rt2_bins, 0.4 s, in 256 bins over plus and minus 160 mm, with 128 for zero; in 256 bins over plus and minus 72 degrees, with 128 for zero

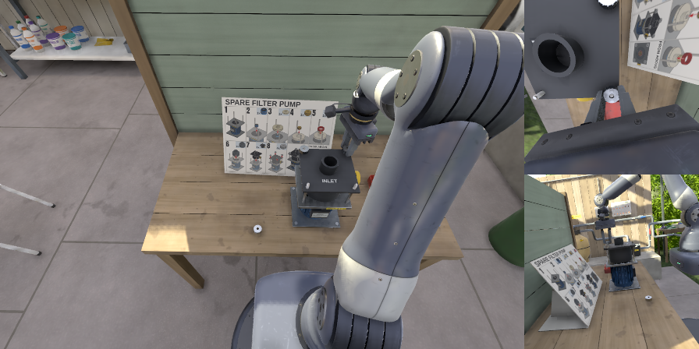R 518 -86 256, -1 0 -100, 96 28 0, 25. Base. Camera 14 156 799, 59 2 -81, 4 -100 0

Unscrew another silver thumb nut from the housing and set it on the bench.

0 128 128 128 128 127 199 255 128 128 128
